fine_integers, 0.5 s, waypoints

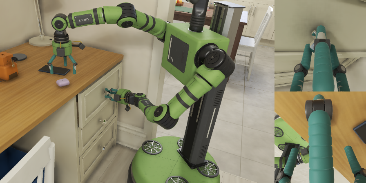R 609 -194 828, 0 0 -100, 70 -71 0, 102. L 358 -288 619, 49 -85 -21, -54 -48 69, 34. Camera 746 907 1347, -38 -79 -49, -92 39 8
60873,-19385,82848,-29070,-11892,60,10197,35817,-28799,61946,18622,-2456,9277,3380

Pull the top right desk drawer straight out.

60807,-19278,82932,-29090,-11899,50,10200,20089,-13135,61860,18673,-2454,9234,0
